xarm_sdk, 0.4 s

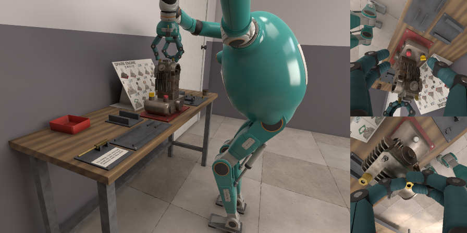R 418 77 976, 0 0 -100, -65 -76 0, 3, tips 0 -12 129, 12 4 128, -12 12 131. L 327 326 1003, 11 -24 -97, 91 42 0, 63, tips 0 41 145, 12 -39 147, -12 -39 147. Base. Camera -89 1158 1063, 38 -86 -33, -91 -42 4
right.set_servo_cartesian([417.6, 76.6, 975.9, 180.0, 0.2, -40.6])
right.set_gripper_position(22)
right.move_thumb(0.0, -12.1, 129.4)
right.move_index(11.5, 4.4, 128.1)
right.move_middle(-11.5, 12.1, 131.1)
left.set_servo_cartesian([326.6, 325.6, 1002.7, 179.8, 15.1, 114.8])
left.set_gripper_position(423)
left.move_thumb(0.0, 40.6, 145.5)
left.move_index(11.5, -39.4, 146.7)
left.move_middle(-11.5, -39.1, 146.6)
base.move(0.0, 0.0, 0.0)

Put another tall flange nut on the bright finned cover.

right.set_servo_cartesian([413.7, 74.8, 975.8, 180.0, 0.2, -96.8])
right.set_gripper_position(0)
right.move_thumb(0.0, -8.1, 126.8)
right.move_index(11.5, 4.9, 128.2)
right.move_middle(-11.5, 3.9, 126.3)
left.set_servo_cartesian([326.8, 325.5, 1002.7, 179.9, 15.1, 114.8])
left.set_gripper_position(426)
left.move_thumb(0.0, 40.7, 145.5)
left.move_index(11.5, -40.0, 146.7)
left.move_middle(-11.5, -39.3, 146.6)
base.move(0.1, 0.0, 0.0)
